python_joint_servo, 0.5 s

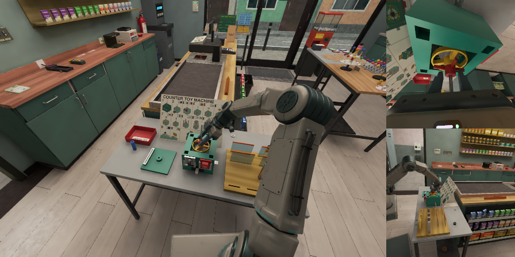R joints 30 44 37 97 16 53 -109, 578 93 145, -9 61 -79, -99 -14 0, 36. Torso joints 519. Base. Head -1 41. Camera 8 148 735, 75 -2 -66, -3 -100 0
arm.servo_j([0.530, 0.765, 0.647, 1.688, 0.277, 0.926, -1.904])
arm.gripper.move(0.036)
torso.move(0.519)
base.move(0.000, 0.000, 0.000)
head.move(-0.025, 0.724)

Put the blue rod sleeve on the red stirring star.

arm.servo_j([0.551, 0.720, 0.650, 1.677, 0.283, 0.972, -1.883])
head.move(-0.028, 0.725)
